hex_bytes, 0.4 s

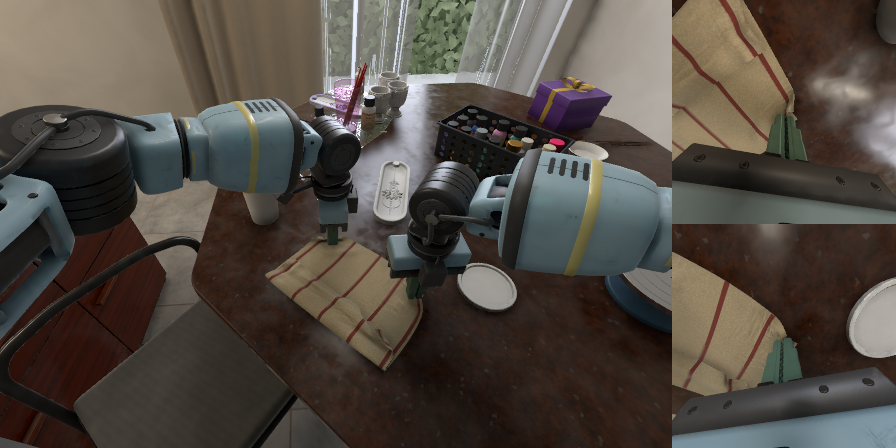R 135 458 297, 0 100 1, 100 0 8, 2. L -7 458 421, 0 100 1, -7 -1 100, 2. Base. Head 12 45. Camera 471, 0 71 71, 100 0 0

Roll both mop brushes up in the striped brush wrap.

7F57FB7AD80681B74FF6E8067FF7AD81D7EF89CF59800800800800800
